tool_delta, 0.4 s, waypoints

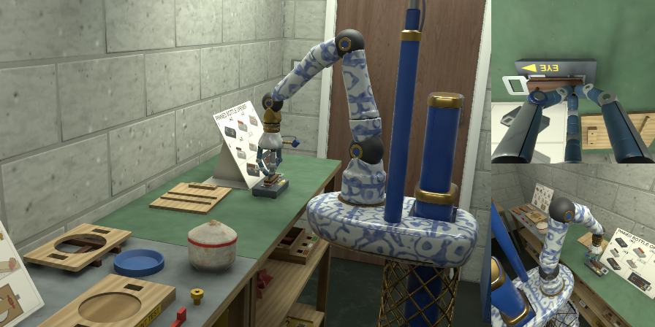R 101 537 1919, 0 100 0, -77 0 -64, 5, tips 0 -9 146, 10 5 147, -10 5 147. Base. Camera 619, 1 26 97, 100 -3 0

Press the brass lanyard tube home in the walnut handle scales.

R500500501500500500507t500495501i504503500m496503500
